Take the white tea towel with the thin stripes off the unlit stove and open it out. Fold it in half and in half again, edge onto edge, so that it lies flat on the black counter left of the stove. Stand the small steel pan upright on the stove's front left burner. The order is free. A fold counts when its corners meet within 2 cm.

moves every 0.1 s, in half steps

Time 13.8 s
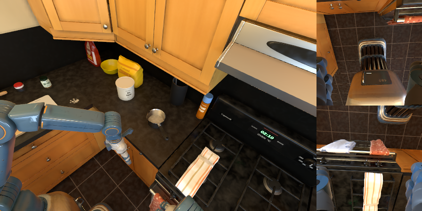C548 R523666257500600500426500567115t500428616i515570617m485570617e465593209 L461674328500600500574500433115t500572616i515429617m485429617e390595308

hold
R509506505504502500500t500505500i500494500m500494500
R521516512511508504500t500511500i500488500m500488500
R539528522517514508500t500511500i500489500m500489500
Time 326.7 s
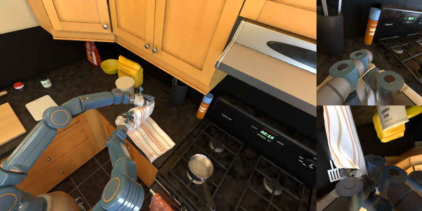C548 R467682386519519596411462525000t500504610i524500615m478492610e480632272 L498679414592534521531474408000t500499613i522495618m478496617e395643349

R533544461499506518500 L534538460501506502500
R533546461499506518500 L534540458502504499500
R531546462499506518500e539530475 L534540458502504499500
R533546461499506518500 L533540461500506500500
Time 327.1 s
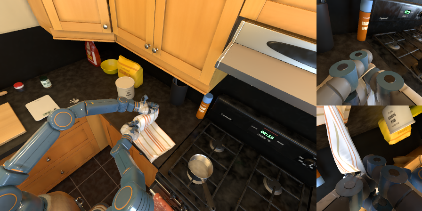C548 R475692378520522595418450529000t500504610i524500615m478492610e488637266 L506688405592534518527475407000t500499613i522495618m478496617e398647349

R533546461498506521500 L533540461500506500500
R531544462500510524500 L531542462502502499500
R529544462502512528500 L529540462
R531546462501514530500 L530540464499498498500
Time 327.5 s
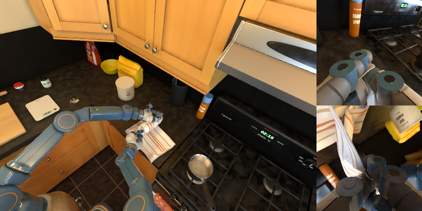C548 R482702369522526594431436534000t500504610i524500615m478492610e495643261 L513697397593534516525475406000t500499613i522495618m478496617e399655351

R533548461501514530500e531540468 L531542462499496498500
R531546462501514530500e530544469 L529544462
R529546462500514533500e528540465 L528542465502498499500
R527540468501514530500 L525536469501498497500
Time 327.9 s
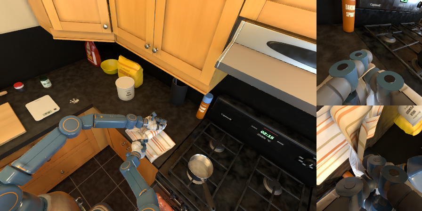C548 R489713361526532591453422540000t500504610i524500615m478492610e502652253 L520707389593533518527475407000t500499613i522495618m478496617e401665350

R523538469502514528500 L522534472499496498500
R521532473502514523500 L520530476500496500500
R519530474501516522500 L518528476500496500500
R520528476502518523500 L518526476500496500500
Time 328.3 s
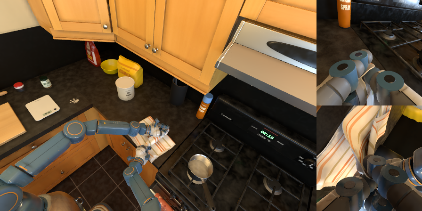C548 R494721355530536589473414544000t500504610i524500615m478492610e505658248 L524714383592533521530475408000t500499613i522495618m478496617e404673349

R518528476503520525500 L518528476500494500500
R520528476503522525500 L517528479500494500500
R518526476502520523500e509532481 L518524481500496500500
R513522481502516519500e508528483 L513518485499496503500
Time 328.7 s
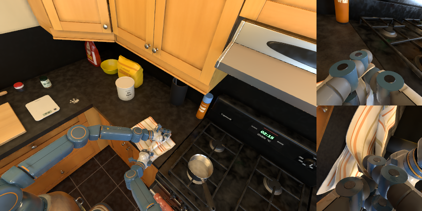C548 R498727350536541584497411545000t500504610i524500615m478492610e507665244 L528720379591533524533475409000t500499613i522495618m478496617e408679346

R509514487501510513500 L510512489
R504506494501506506500 L505504496
hold
hold
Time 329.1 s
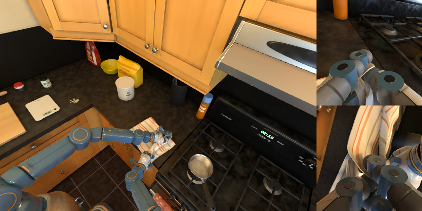C548 R500729348538542582505410544000t500504610i524500615m478492610e508667243 L530722377591534525534475410000t500499613i522495618m478496617e409680344

hold
hold
hold
R490478511503494503500 L488480512499502498500
R480454523504488505500 L475460527499506498500
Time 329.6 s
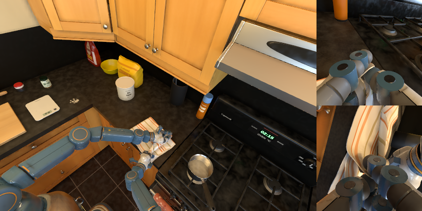C548 R499727349536542584505410543000t500504610i524500615m478492610e508666243 L529721378591534524534474409000t500499613i522495618m478496617e408678345

R471438533507484506500 L465444538499508498500
R467430537508482507500e498468501 L461436544497508499500
R467428539507484506500e494466507 L461434544497510499500
R467428539507484501500 L462436546497508499500
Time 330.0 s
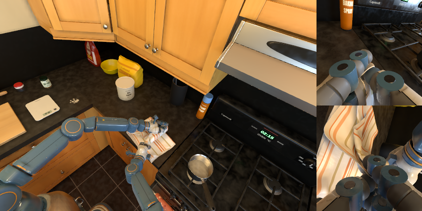C548 R492713357524539589504408539000t500504610i524500615m478492610e507658245 L521707388593533518527473408000t500499613i522495618m478496617e402666350

R464430541508486494500 L458440548
R462430542507490486500 L458438548498502501500
R460432543505490482500 L460442547
R463432544507490481500e475462536 L461442549
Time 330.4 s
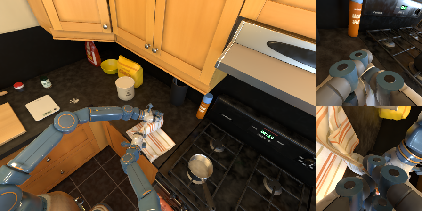C548 R484697367518533593492406534000t500504610i524500615m478492610e502648251 L512694398593534515526471408000t500499613i522495618m478496617e397655351

R463434544507490481500e476470533 L459444550498498501500
R463434544505490482500e471466533 L458444548e493458494
R459436545505490482500e468466535 L458446548
R459436545506492484500e466468536 L457448551
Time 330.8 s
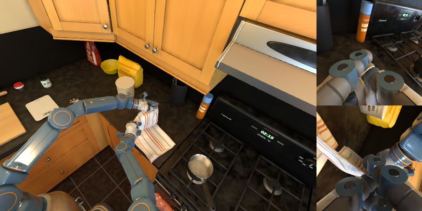C548 R476683377515526595477407529000t500504610i524500615m478492610e496641259 L503682409593534516527471408000t500499613i522495618m478496617e395647351

R458446548504494485500e463474539 L455460550498494501500
R456452549504496485500 L455468550497488499500
R455456550505498487500 L455474550497488499500
R455458550503498488500 L453478550499488498500
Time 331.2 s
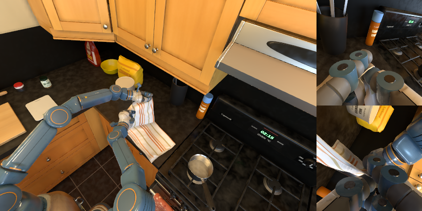C548 R466672388514521597466409525000t500504610i524500615m478492610e487635268 L493675421592534521532469411000t500499613i522495618m478496617e393645351

R454462552502496486500 L453480550499486498500
R454466552504496485500e451496542 L451482551499486498500
R455478550503496483500e454506543 L455490550497486497500
R456492549502496479500e452512544 L456500549497486497500
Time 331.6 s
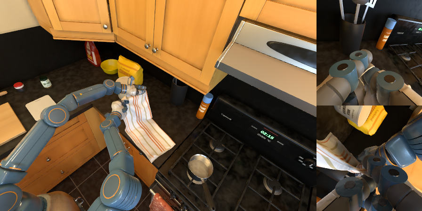C548 R456666400514518597455414522000t500504610i524500615m478492610e476634278 L482671432589533530541467415000t500499613i522495618m478496617e389645352

R457504546501496478500e453516541 L459510545498486496500
R460514543501496478500 L460516543498484496500
R465520538501494478500 L465518538498484496500
R469528532501494478500 L470520531499486498500
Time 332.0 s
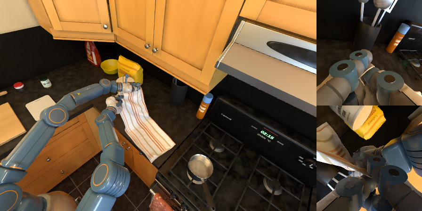C548 R448668410513515598440423520000t500504610i524500615m478492610e465638286 L473674441586531540549465421000t500499613i522495618m478496617e387649354

R476534524 L480520523
R484536518500500496500 L487520515
R490538511 L493520508
R491540509 L497520503
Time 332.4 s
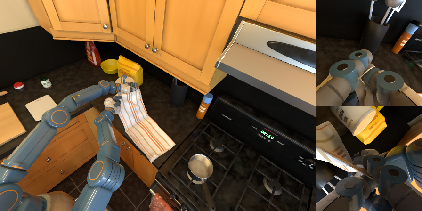C548 R444676414513514598435427519000t500504610i524500615m478492610e460645291 L470679445585531542552464422000t500499613i522495618m478496617e387653355

R492540506 L498518501
R492536506e497534508 L498518501
R495520503 L498510501
L497502499
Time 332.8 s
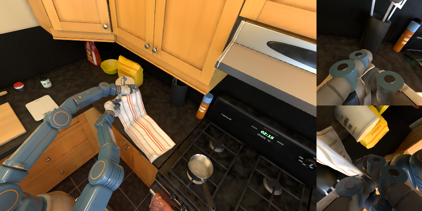C548 R442684416513514598435427519000t500504610i524500615m478492610e459651293 L470683446585531542552464422000t500499613i522495618m478496617e387656355

hold
hold
hold
hold
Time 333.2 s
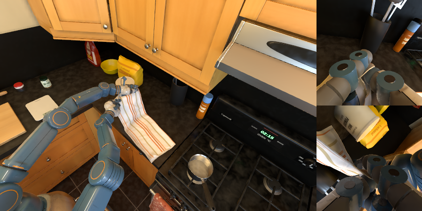C548 R442683416513514598435426519000t500504610i524500615m478492610e459651293 L470683446585531542552464422000t500499613i522495618m478496617e387655355

hold
hold
hold
R500500500
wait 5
R512500483500502509500 L515498484500504500500
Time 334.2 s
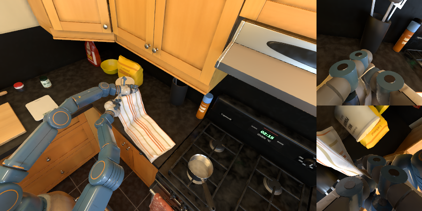C548 R442684416513514598435426519000t500504610i524500615m478492610e459652293 L470683446585531542552464422000t500499613i522495618m478496617e387655355

R525502469501504517500 L529498467501510502500
R534502460501504522500 L539498456502514504500
R535502457500504524500 L542498452502514504500
R535504457501504526500 L540500453502514504500
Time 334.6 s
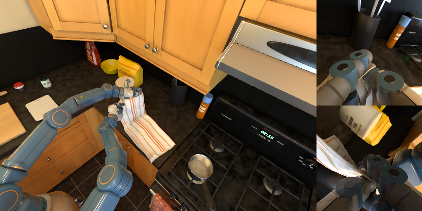C548 R449684408514516598448417521000t500504610i524500615m478492610e469649288 L477683437588533535545466418000t500499613i522495618m478496617e388652355

R535506457501506526500e553504467 L538500454502516504500
R535506457501506526500e550506466 L541502455503516503500
R535508457501506526500e550508461 L543506454503514503500
R535512457501504526500 L540508453503512503500
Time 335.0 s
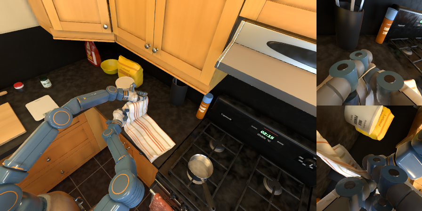C548 R456686400514518597464409522000t500504610i524500615m478492610e481650280 L485684429590534526537469413000t500499613i522495618m478496617e391651353

R535514457499504527500 L538508454503510501500
R535516457499506527500 L540510453502510499500
R535518457499506527500 L541516455503510501500
R535522457498506529500 L537520456503510501500
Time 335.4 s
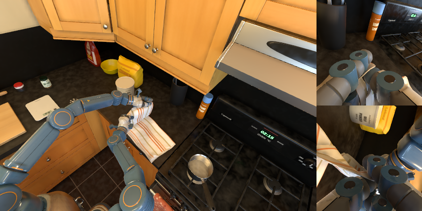C548 R465690389514522597487404523000t500504610i524500615m478492610e490653271 L496687417592535519530471409000t500499613i522495618m478496617e394651352

R534524458498506529500e538524458 L535522457503508501500
R533528461499508527500e533532463 L535526457502506499500
R531532462499510527500e530534464 L534530460500504500500
R532534463499512527500e526536466 L533534463500504500500
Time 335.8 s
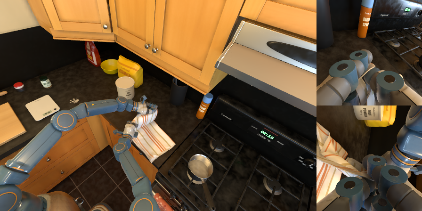C548 R473696380515526595510404524000t500504610i524500615m478492610e498659263 L504693408593535515525472407000t500499613i522495618m478496617e397653351

R528536465499510527500 L530534464500504500500
R522532472499508522500 L523530469
R517522479500506515500 L518522476500502500500
R508512488500504509500 L509512487
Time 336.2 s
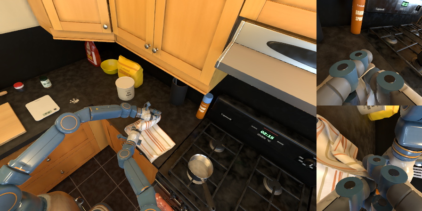C548 R478703374517529594528407524000t500504610i524500615m478492610e502665256 L509700402593535513523472407000t500499613i522495618m478496617e400657351

hold
hold
hold
hold
R507512490499502507500 L507512490
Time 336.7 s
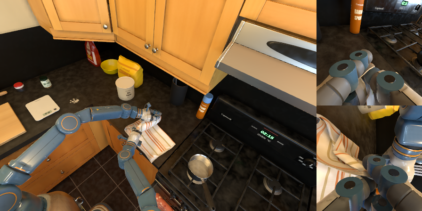C548 R478703374517529594529407524000t500504610i524500615m478492610e502666256 L510700401593535512523472407000t500499613i522495618m478496617e400657350

R514526483500506513500 L515526480
R519534478499508516500 L521532475
R520536477497510517500 L521532475
R518536476498510519500 L521534475
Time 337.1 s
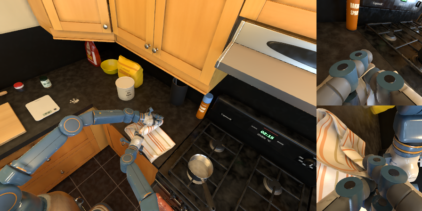C548 R482710370519533592541412523000t500504610i524500615m478492610e504671252 L514707396593535512523472407000t500499613i522495618m478496617e402662350

R518538476498510519500e507536477 L521536475
R520538476497510517500e507530477 L521536473500498500500
R520536476496512515500e506522480 L521536473
R518536476494512516500e504526480 L519536474500496500500
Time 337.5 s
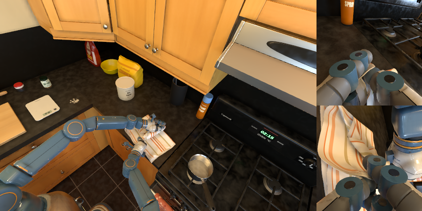C548 R487719364522538590554419521000t500504610i524500615m478492610e505677248 L519715391593535513524472407000t500499613i522495618m478496617e404670349

R518534476494512516500e503520483 L520534476
R517532479496512515500 L519530478500498500500
R514526483497510512500 L514524483500498500500
R508512490 L507514490
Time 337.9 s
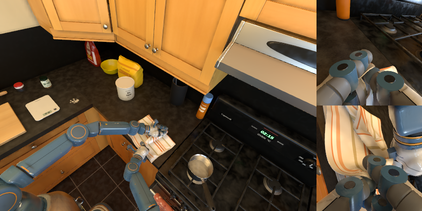C548 R490726360525544587565426519000t500504610i524500615m478492610e506681244 L523722386592535515526472407000t500499613i522495618m478496617e407676347

hold
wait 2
R500500500
Lt500490491i493510494m507508495
Lt500499497i493503498m507502498
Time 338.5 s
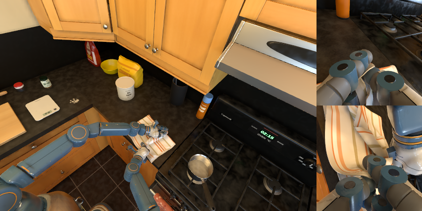C548 R491726360525544586565426519000t500504610i524500615m478492610e506681244 L523723386592535515526472408000t500499613i522496617m478496617e407677347

Lt500512502i493493500m507492500
Lt500519504i493485501m506484502
Lt500521504i493484501m507483503
Lt500518502i495485500m505487501
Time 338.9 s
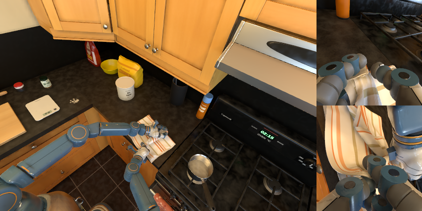C548 R491726360525544586565426519000t500504610i524500615m478492610e506681244 L523722386592535515526472408009t500516616i516485617m484484618e407677347

Lt500508500i498493500m502495500
Lt500502500
Lt500499500
hold
Li500500501
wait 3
Li500501500m500501500
R499498498500502500500 L501498497
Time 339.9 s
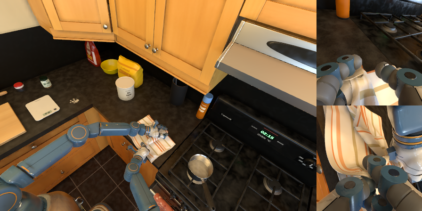C548 R491726360525544586565426519000t500504610i524500615m478492610e506681244 L523723386592535515526472408017t500520616i515481618m485481617e407677347

R503500492499504498500 L506496493
R508500488498506496500 L511494486
R510500484498506496500 L517494484
R509500485497506497500 L517494484499498498500
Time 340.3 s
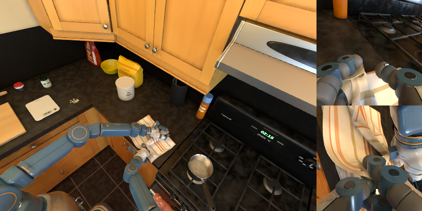C548 R492726357529544585564425517000t500504610i524500615m478492610e506681243 L525722384592535515526472408017t500520616i515481618m485481617e409676346

R509500485497508497500 L515496484
R509500487498508496500 L514496483
R509500487498508496500 L515494484
R509500485498508496500 L517494484498500501500
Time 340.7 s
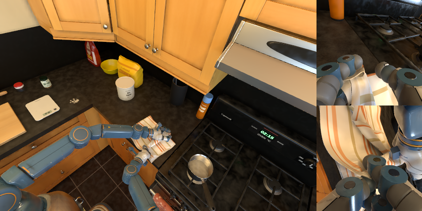C548 R494727354535545582563424515000t500504610i524500615m478492610e507680243 L529721380593535516526471408017t500520616i515481618m485481617e411676344

R507500486498506496500e500506496 L515494484
R508500488497506497500 L513494485
R505500491 L508496490
R501498497
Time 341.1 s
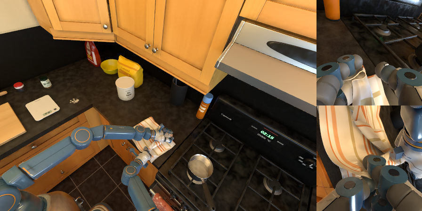C548 R496727352539546580562423513000t500504610i524500615m478492610e507680242 L532720377592535516527471408016t500520616i515481618m485481617e413675342

hold
Lm499500500
Lt500498500i500504499m500503500
Rt500508493i492490494 Lt500495500i500506499m500505500
